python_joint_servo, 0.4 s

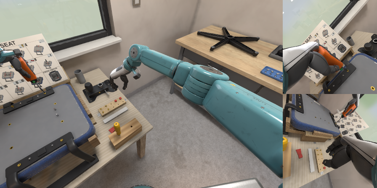R joints 77 0 -75 38 94 -58 -46, 587 35 286, 0 0 -100, 27 96 0, 26, tips 15 26 124, 24 67 126, 6 67 125. L joints 92 47 -91 53 72 -52 32, 659 466 376, 3 0 -100, -94 -34 -3, 34, tips 23 -21 124, 23 -72 125, 5 -69 125. Torso joints 389. Base. Camera 119 -12 743, 66 -9 -75, -14 -99 0
right.servo_j([1.351, -0.002, -1.301, 0.660, 1.632, -1.015, -0.802])
right.gripper.move(0.026)
right.move_thumb(0.015, 0.026, 0.124)
right.move_index(0.024, 0.067, 0.126)
right.move_middle(0.006, 0.067, 0.125)
left.servo_j([1.604, 0.827, -1.587, 0.918, 1.252, -0.915, 0.560])
left.gripper.move(0.034)
left.move_thumb(0.023, -0.021, 0.124)
left.move_index(0.023, -0.072, 0.125)
left.move_middle(0.005, -0.069, 0.125)
torso.move(0.389)
base.move(0.000, 0.000, 0.000)

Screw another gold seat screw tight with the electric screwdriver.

right.servo_j([1.353, -0.013, -1.298, 0.639, 1.635, -1.018, -0.813])
right.gripper.move(0.025)
right.move_middle(0.006, 0.066, 0.125)
left.servo_j([1.588, 0.821, -1.591, 0.906, 1.252, -0.904, 0.557])
left.gripper.move(0.019)
left.move_thumb(0.021, -0.063, 0.107)
left.move_index(0.021, -0.047, 0.118)
left.move_middle(0.005, -0.050, 0.117)
